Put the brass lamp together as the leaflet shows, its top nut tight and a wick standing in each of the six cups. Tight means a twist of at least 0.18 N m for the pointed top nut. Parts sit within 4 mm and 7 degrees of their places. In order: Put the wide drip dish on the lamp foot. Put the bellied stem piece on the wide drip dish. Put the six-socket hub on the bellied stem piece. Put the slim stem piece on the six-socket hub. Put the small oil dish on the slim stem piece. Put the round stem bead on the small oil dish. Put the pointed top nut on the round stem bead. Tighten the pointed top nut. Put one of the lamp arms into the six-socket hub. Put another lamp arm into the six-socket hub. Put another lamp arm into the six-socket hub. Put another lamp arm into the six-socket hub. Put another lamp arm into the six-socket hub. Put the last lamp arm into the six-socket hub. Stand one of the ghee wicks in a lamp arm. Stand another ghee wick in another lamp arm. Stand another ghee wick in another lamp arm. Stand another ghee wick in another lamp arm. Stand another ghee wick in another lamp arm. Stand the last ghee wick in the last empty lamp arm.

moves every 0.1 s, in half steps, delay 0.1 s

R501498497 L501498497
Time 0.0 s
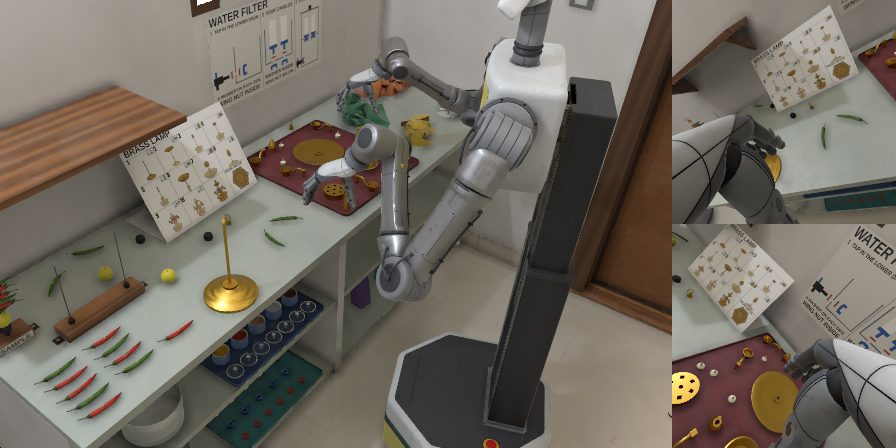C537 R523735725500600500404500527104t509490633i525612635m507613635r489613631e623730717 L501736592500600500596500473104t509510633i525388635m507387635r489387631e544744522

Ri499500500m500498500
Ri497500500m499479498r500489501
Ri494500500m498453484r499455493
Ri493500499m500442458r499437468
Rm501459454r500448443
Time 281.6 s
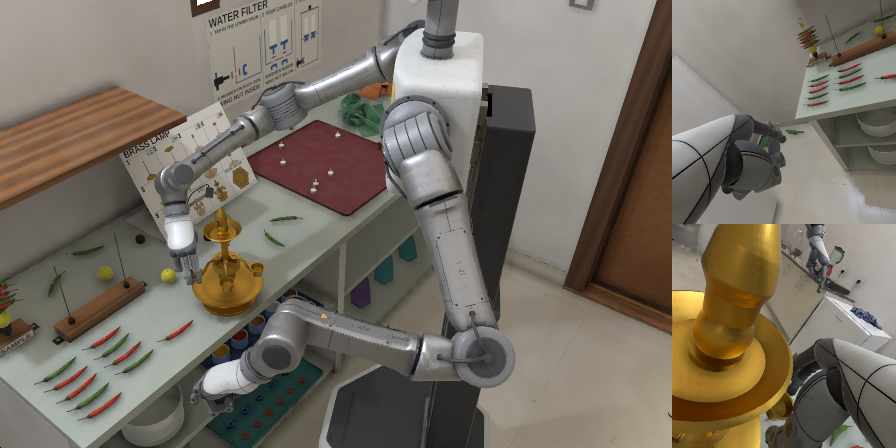C537 R415763550510599497515495401046t513519634i526582635m506582635r489543571e470682621 L452747434500600500600500496000t527415602i531381631m506457570r489459564e565706432

hold
R499476498
R491454495500502500500
R475442489500506500500e483464488
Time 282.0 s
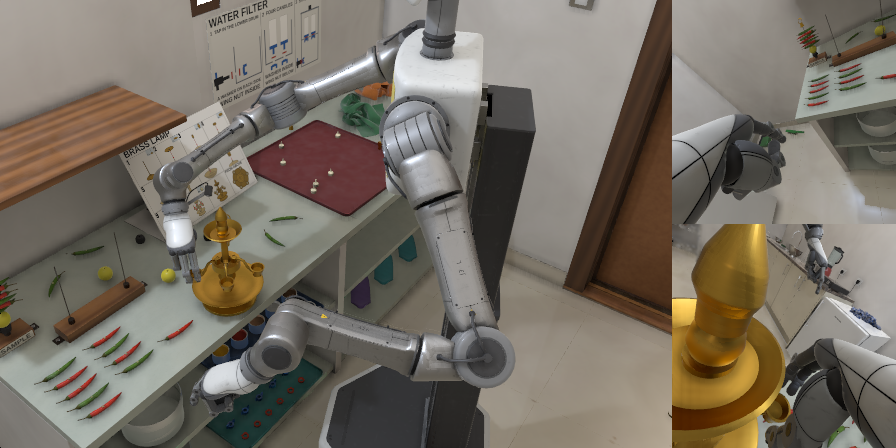C537 R414760549510599497515495401046t513519634i526582635m506582635r489543571e469682621 L452747434500600500600500496000t527415602i531381631m506457570r489459564e565706432

R465440492500514500500e482460489
R485460529501530502500
R515482575501544502500
R533494606501554502500
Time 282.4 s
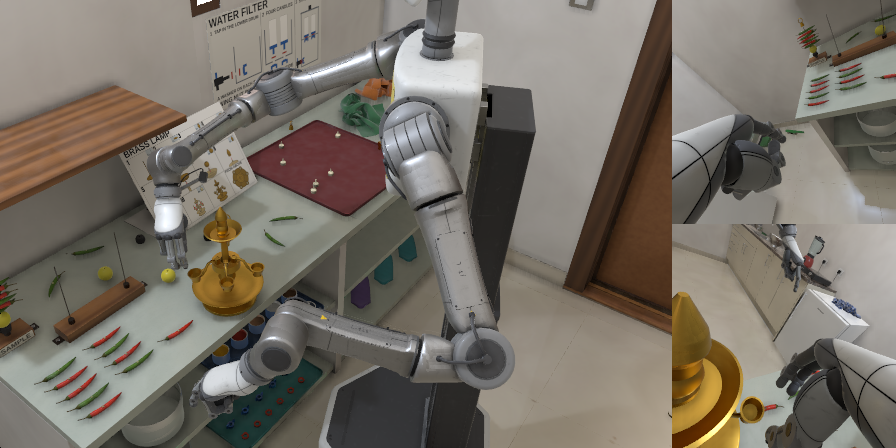C537 R409750552509600497498497400046t513519634i526582635m506582635r489543571e467675627 L452748433500600500600500496000t527415602i531381631m506457570r489459564e565706432

R544496619499560503500
R547496621499562503500
R547496617498562501500
R546500615500562500500
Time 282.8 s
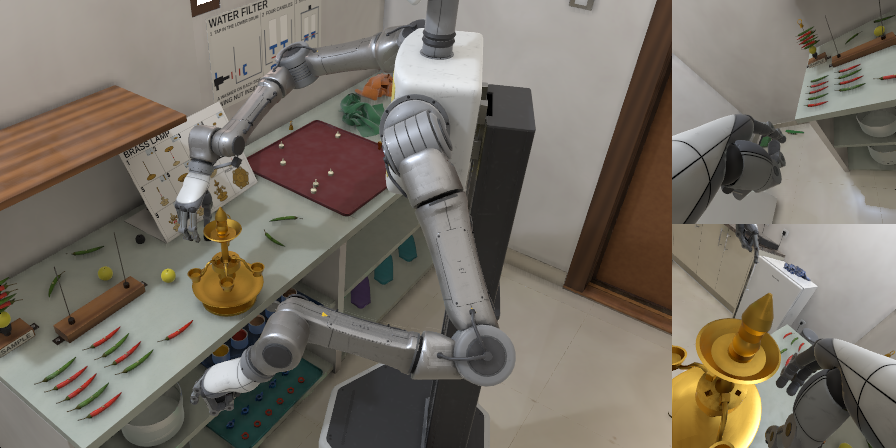C537 R418749581505600493449497414046t513519634i526582635m506582635r489543571e483673669 L452747434500600500600500496000t527415602i531381631m506457570r489459564e565706432

R546502618500564500500
R543502621501564502500
R543502621503564501500
R543504621503564501500
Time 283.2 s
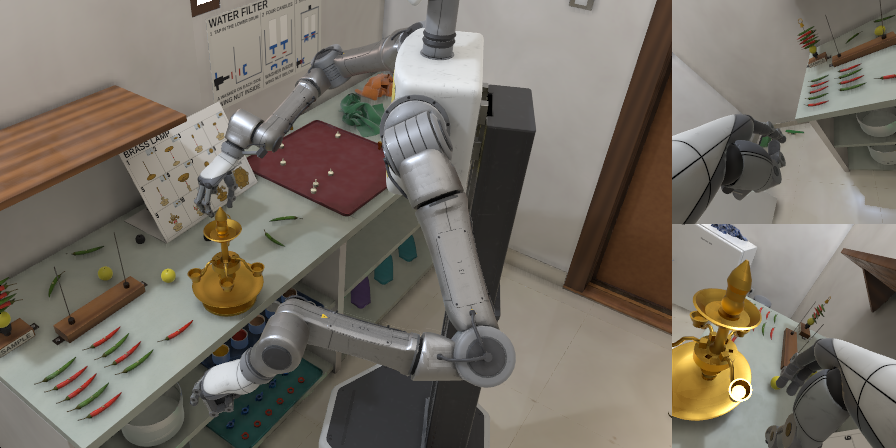C537 R426749603501600492418497443046t513519634i526582635m506582635r489543571e502681684 L452747434500600500600500496000t527415602i531381631m506457570r489459564e564706432

R541504622504564500500
R541506622504564498500
R541506622504564498500e584516525
R541506622504566498500e574508521
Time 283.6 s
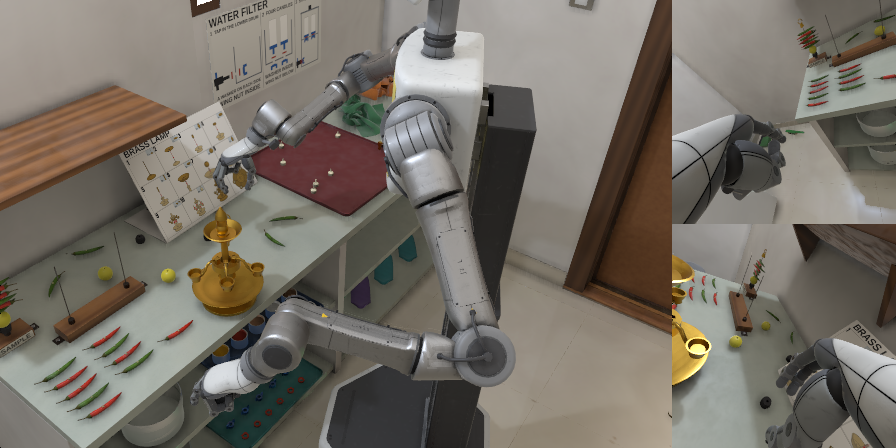C537 R434750630498600493401498488046t513519634i526582635m506582635r489543571e525689693 L452747434500600500600500496000t527415602i531381631m506457570r489459564e564706432

R541506622504566498500
R543508621504564498500
R543508621505564497500
R541508622505564496500e541498508
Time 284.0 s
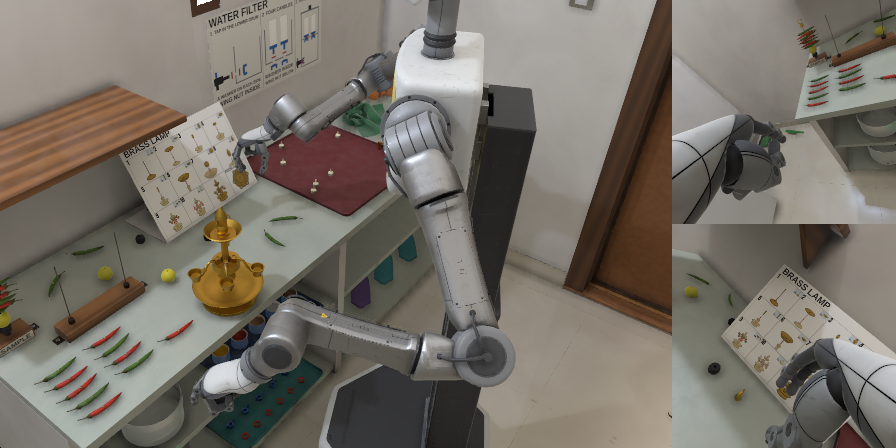C537 R444751659497600496409499542046t513519634i526582635m506582635r489543571e544690698 L452747434500600500600500496000t527415602i531381631m506457570r489459564e564706432

R541510622505566496500e534496506
R543510621505566496500e528498504
R544510623503564497500e523500503
R541510622503564497500e518502501
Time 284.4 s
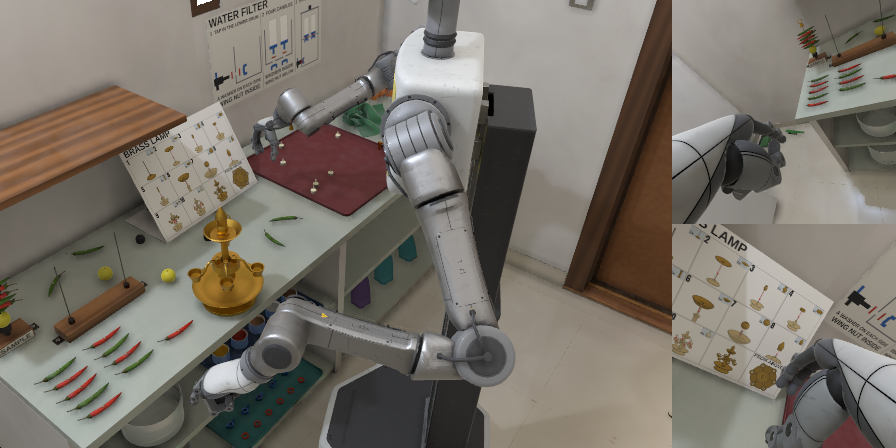C537 R451752682497600498434500576046t513519634i526582635m506582635r489543571e550689699 L452747434500600500600500496000t527415602i531381631m506457570r489459564e564706432

R543512621503566497500e508504498
R538512621503562497500e502502499
R533512624502556495500e493502499
R522512620502546495500e484500499
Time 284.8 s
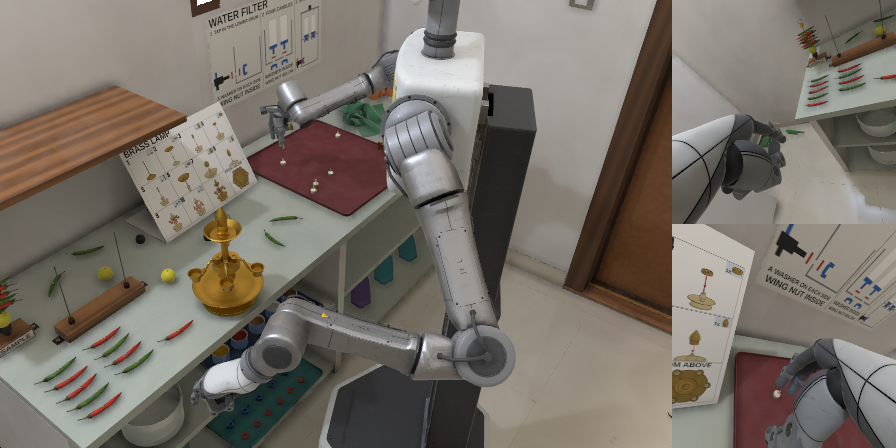C537 R458755709498600499476501597046t513519634i526582635m506582635r489543571e553689700 L452747434500600500600500496000t527415602i531381631m506457570r489459564e564706432

R510512612503534497500e475498498
R503508593504522498500
R501506568502512499500
R501504539502506499500
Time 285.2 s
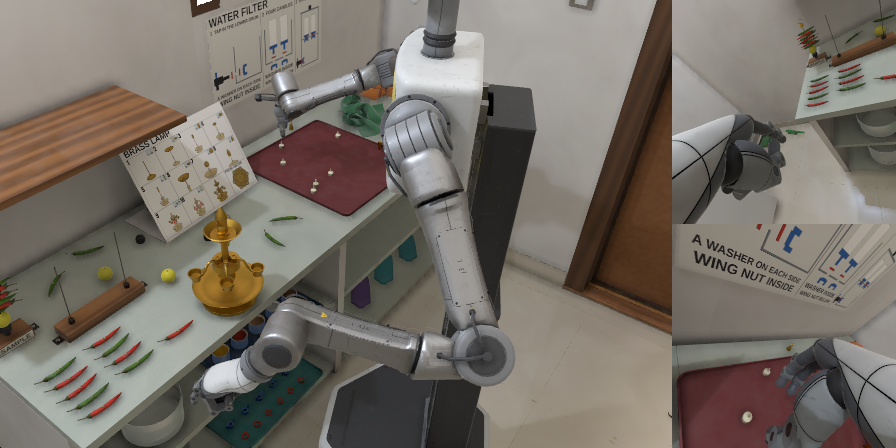C537 R459757731499600499498501600046t513519634i526582635m506582635r489543571e548688700 L452747434500600500600500496000t527415602i531381631m506457570r489459564e564706432

hold
hold
hold
hold
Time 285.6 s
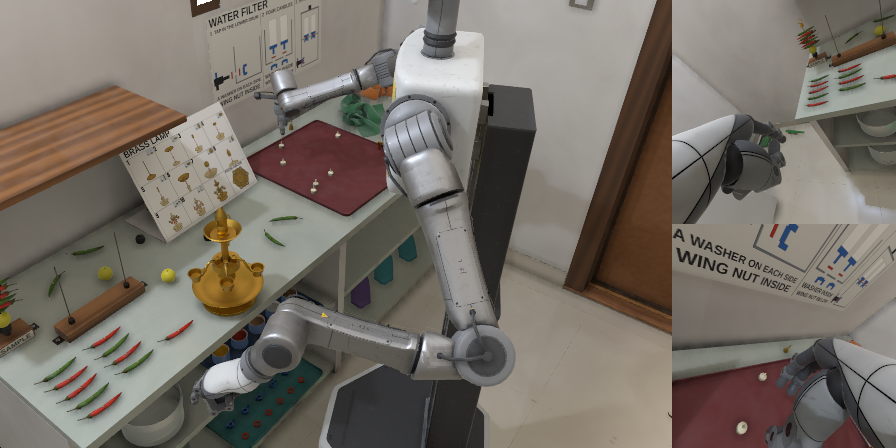C537 R459757735500600500500500600046t513519634i526582635m506582635r489543571e547688699 L452747434500600500600500496000t527415602i531381631m506457570r489459564e564706432

hold
R502500499
hold
R501500497
hold
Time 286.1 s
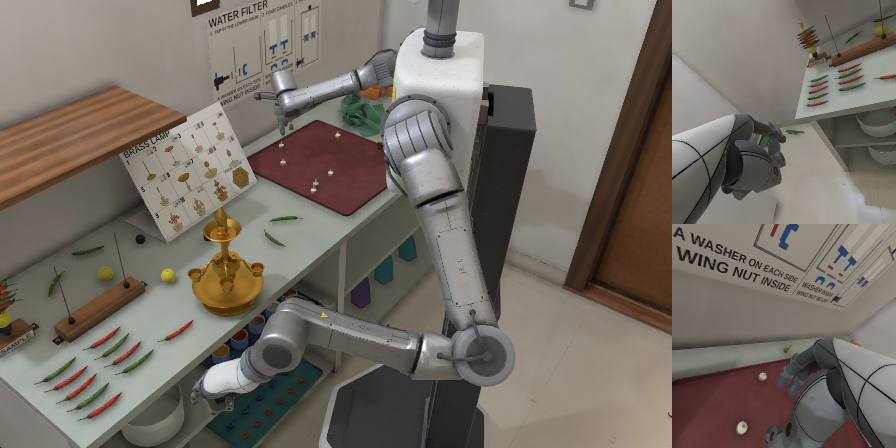C537 R459758735500600500500500600046t513519634i526582635m506582635r489543571e547688699 L452747434500600500600500496000t527415602i531381631m506457570r489459564e564706432

R502498499
R506498499t500498500i500502500m500502500
R524496504500504500500t499497500i500504500m500504500
R547494507500506500500
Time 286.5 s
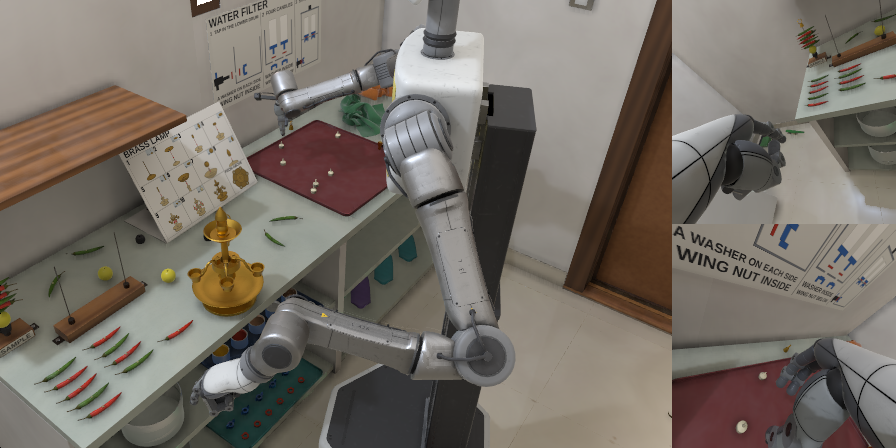C537 R460758734500600500500500600048t513519634i526583635m506583635r489543571e547688699 L452747434500600500600500496000t527415602i531381631m506457570r489459564e564706432

R574492512500508500500
R595492516500512500500t500499500e575468518
R610494518500514500500
R615498520500514500500
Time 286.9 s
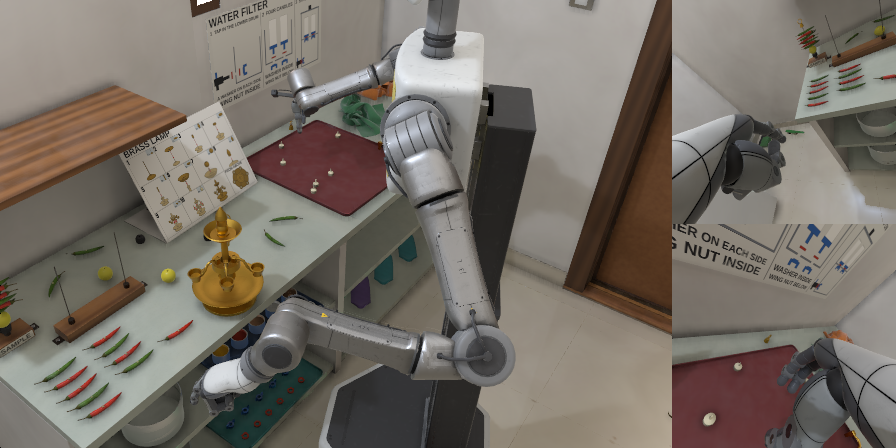C537 R477756738499600501508500600053t513516634i526586635m506586635r489543571e560684702 L452747434500600500600500496000t527415602i531381631m506457570r489459564e564706432

R615504520497514499500
R614508518497514499500
R614512518499514498500e572460500
R615516520502514499500e567458498
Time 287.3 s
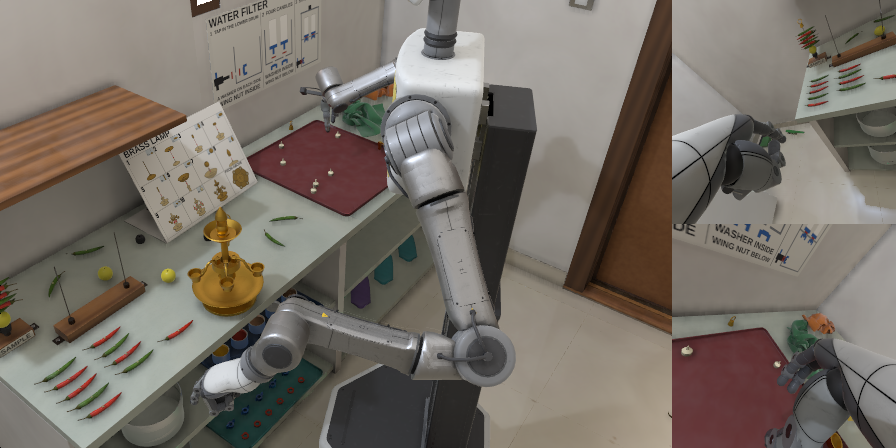C537 R506758743500600500519500598053t513516634i526586635m506586635r489543571e582674704 L452747434500600500600500496000t527415602i531381631m506457570r489459564e564706432

R615520520500514500500
R614524518499514498500
R612526519499514498500
R610530518500514500500e551480485
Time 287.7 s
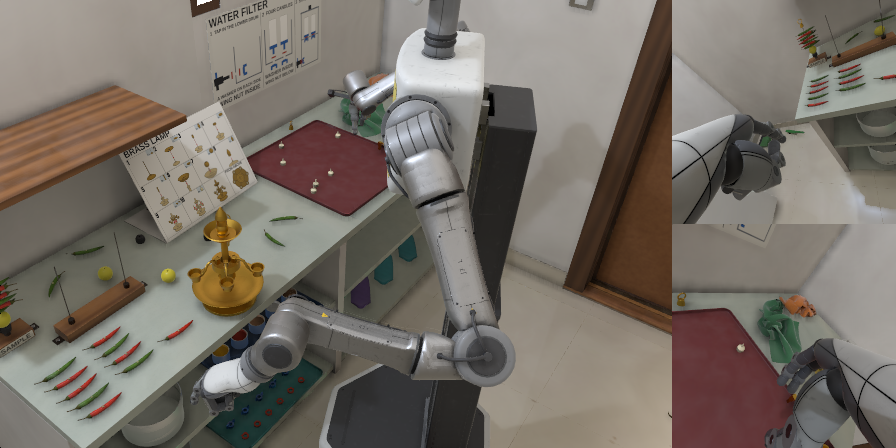C537 R527763747500600499529501596053t513516634i526586635m506586635r489543571e593668702 L452747434500600500600500496000t527415602i531381631m506457570r489459564e564706432

R610534518502514499500
R606538515502512499500
R590546514502510499500
R571550511500508500500
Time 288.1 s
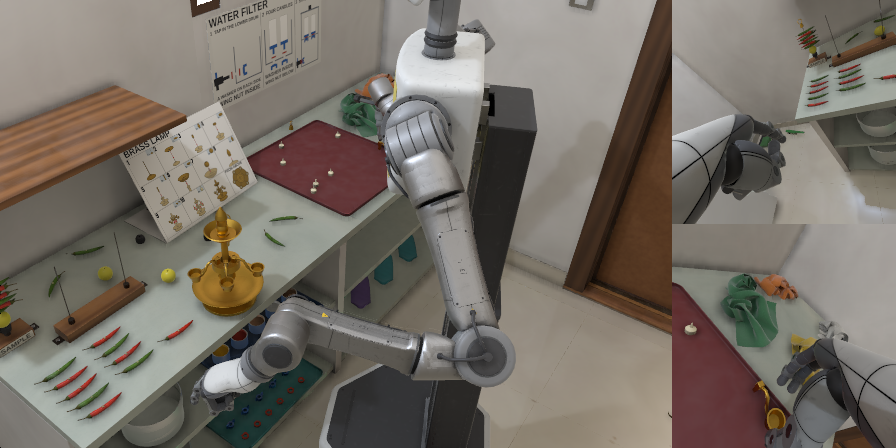C537 R553773752500600500538500592053t513516634i526586635m506586635r489543571e606668697 L452747434500600500600500496000t527415602i531381631m506457570r489459564e564706432

R542548505500506500500
R515538500e496530491
R502520499
R500504500
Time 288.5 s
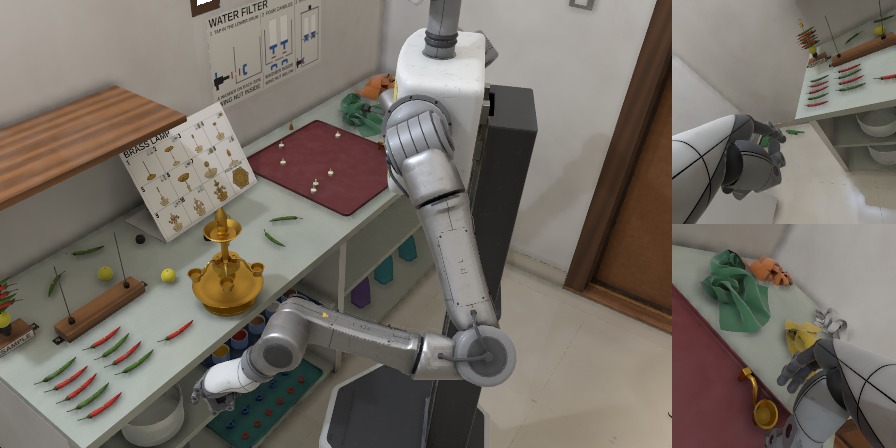C537 R558781753500600499541501591053t513516634i526586635m506586635r489543571e606673694 L452747434500600500600500496000t527415602i531381631m506457570r489459564e564706432

hold
hold
hold
hold
R497498499
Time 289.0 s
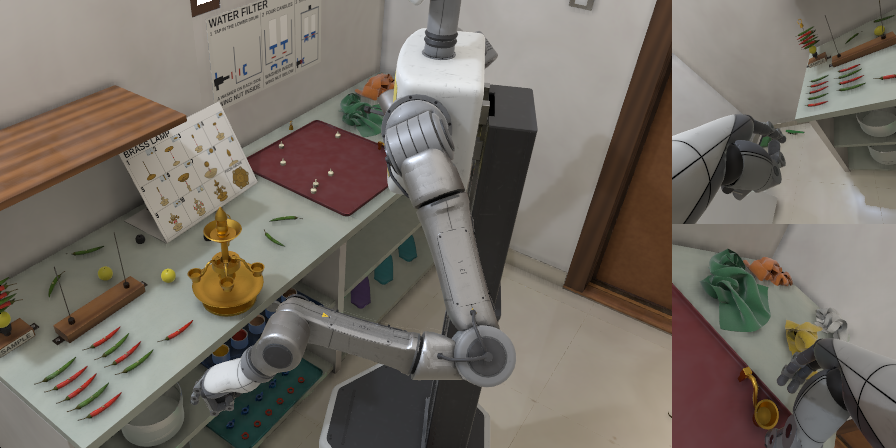C537 R558781752500600500541500591053t513516634i526586635m506586635r489543571e606674694 L452747434500600500600500496000t527415602i531381631m506457570r489459564e564706432

hold
hold
hold
R500516500t501504500i500497500m500497500
R500532500t501507500i500493500m500493500
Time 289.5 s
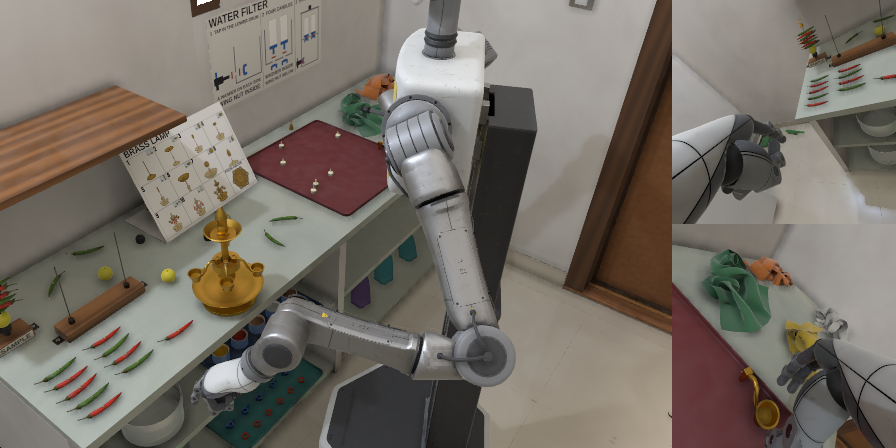C537 R558781752500600500541500591053t513516634i526586635m506586635r489543571e606674694 L452747434500600500600500496000t527415602i531381631m506457570r489459564e564706432

R502538499t502510500i500490500m500490500
R500532500t502511500i500489500m500490500
R499518498t500504500i499498500m500499500
Rt500509498i499497499m500497499r500500498
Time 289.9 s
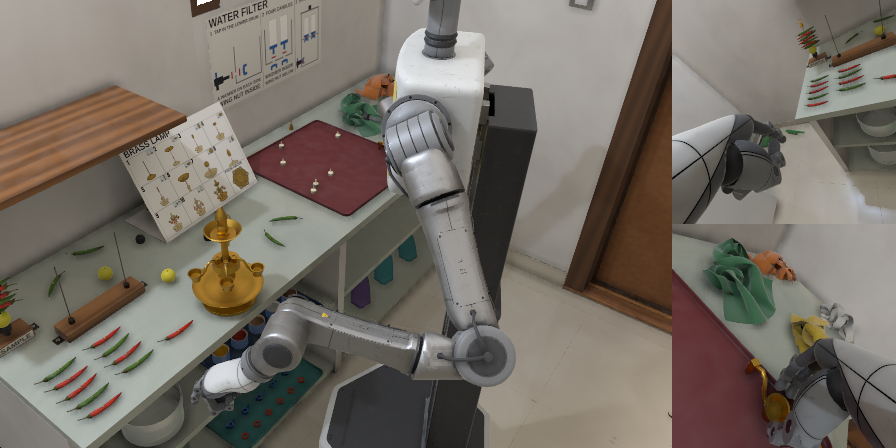C537 R558789753500600499541501591034t514526634i526576635m506576635r489543571e604681692 L452747434500600500600500496000t527415602i531381631m506457570r489459564e564706432

Rt500510497i499497499m500496498r500500497
Rt501512497i499492499m500493498r500500497
Rt500511497m500492498r500501497
R502498499t500512497i499492498
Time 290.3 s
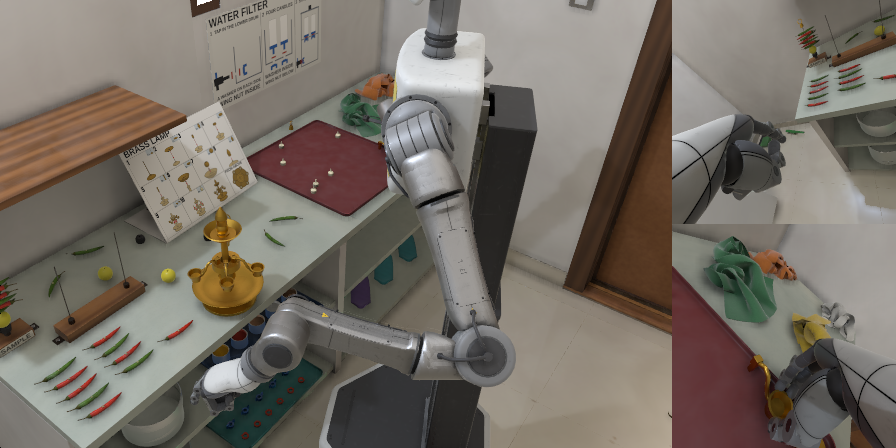C537 R558790753500600500541500591031t515528634i525575635m506575635r489543568e604682692 L452747434500600500600500496000t527415602i531381631m506457570r489459564e564706432

Rt501514497i499492498m500492498r500501498
Rt501516496i499492498
Rt501518496i499492498m500492498
Rt501519495i499491498r500500499
R500494500t501520495m500491497
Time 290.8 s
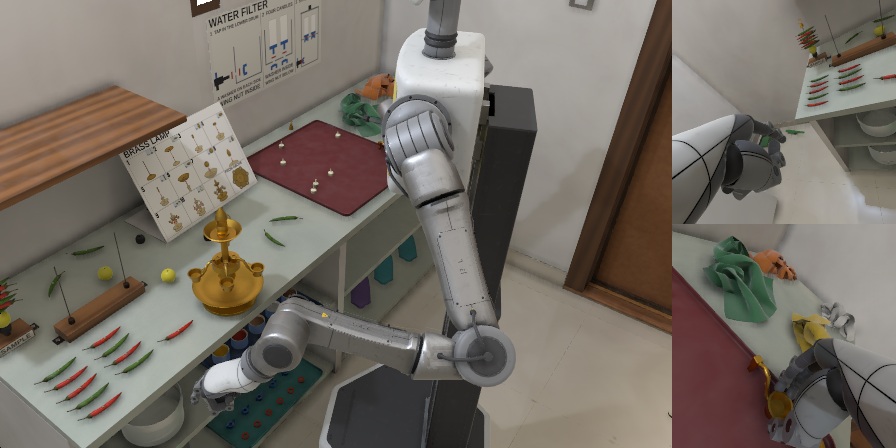C537 R558790753500600500541500591030t515528634i525574635m506574635r489545566e604682692 L452747434500600500600500496000t527415602i531381631m506457570r489459564e564706432

R499474498t501520494i499490498m500490497
R496450491502498499500t501521493i499489497r500500499e513454514
R483438468502492499500t501522493m500489496
R467436443500484500500t501523493i498488497m500488496
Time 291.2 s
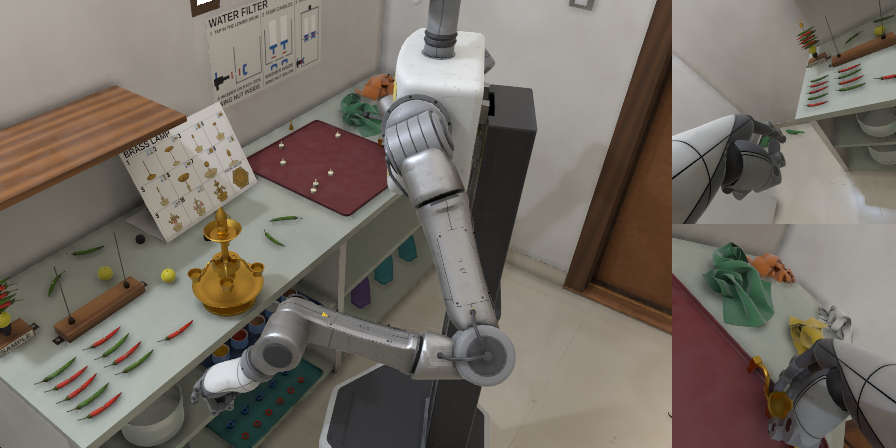C537 R558785752500600500540500591029t515529634i526574635m507575635r489544565e606677693 L452747434500600500600500496000t527415602i531381631m506457570r489459564e564706432

R451448417499478503500t501524493r500501499
R441460400499472503500t501525492i498487496m499487495e510478502
R438468394500470500500t501526491i498486496e502488504
R438472394500470500500t502527491m499486495r500500499e497496503
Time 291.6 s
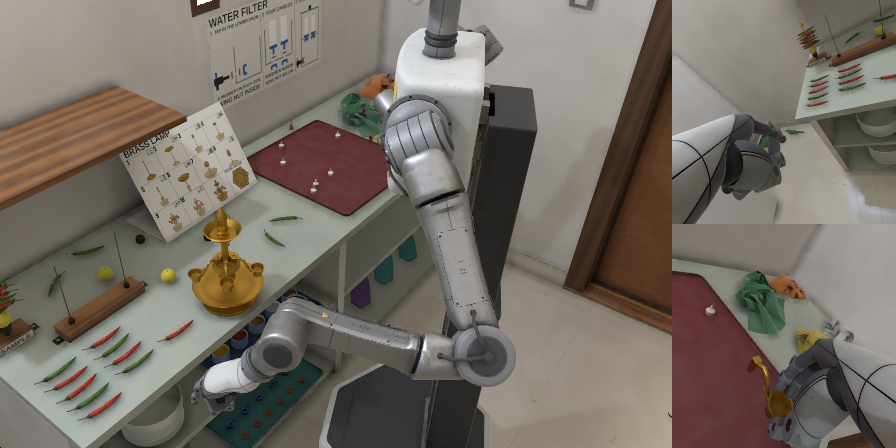C537 R548773735499600501526499597029t515529634i526574635m507574635r489545564e610668694 L452747434500600500600500496000t527415602i531381631m506457570r489459564e564706432

R435472393499470503500t502528490i498486496e494508501
R435472393499470503500t502529490i498485496m500486495e489516501
R437474392498470501500t502530490e485524500
R435476393498470501500t502531488i498484495m500485494r500500499e479534498
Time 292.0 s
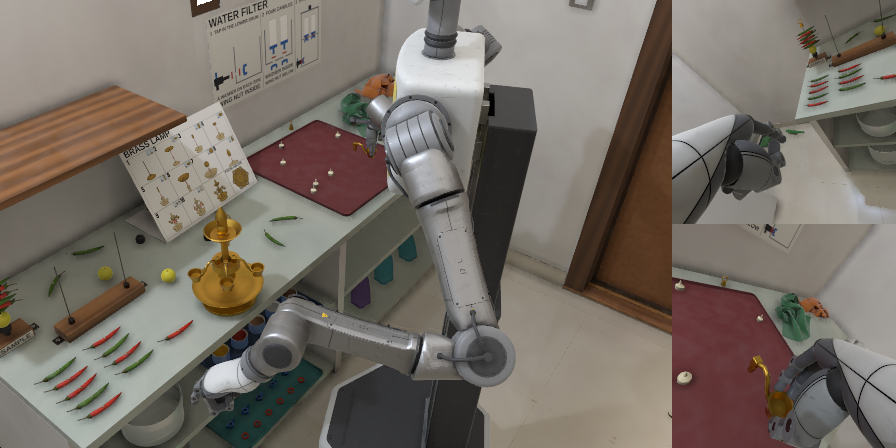C537 R534767712499600502503498600029t515529634i526574635m506574635r489545563e608670695 L452747434500600500600500496000t527415602i531381631m506457570r489459564e564706432

R435476393499470503500t502532488i498483495m500484494r500501499e474542497
R435476393497470503500t502533487r500501499e469550495
R435478393496470502500t502533488i497483495r500501499e464558493
R435478393498470501500t502531488i497484495e455564488
